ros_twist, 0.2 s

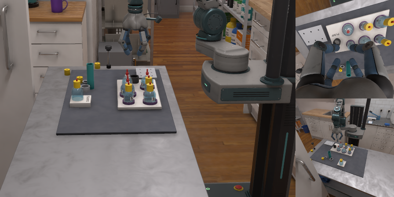R 446 -91 187, 1 -3 -100, 85 53 -1, 48, tips 0 -34 157, 33 0 157, 0 33 157, -34 0 157. Camera 539 1809 743, -7 -92 -38, -100 7 2

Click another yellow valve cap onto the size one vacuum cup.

twist: {linear: {x: 0.104, y: -0.202, z: 0.021}, angular: {x: -0.06, y: 0.02, z: -0.62}}
gripper: {position: 0.048}
thumb: {thumb_x: 0.000, thumb_y: 0.000, thumb_z: 0.000}
index: {index_x: 0.000, index_y: 0.000, index_z: 0.000}
middle: {middle_x: 0.000, middle_y: 0.000, middle_z: 0.000}
ring: {ring_x: 0.000, ring_y: 0.000, ring_z: 0.000}
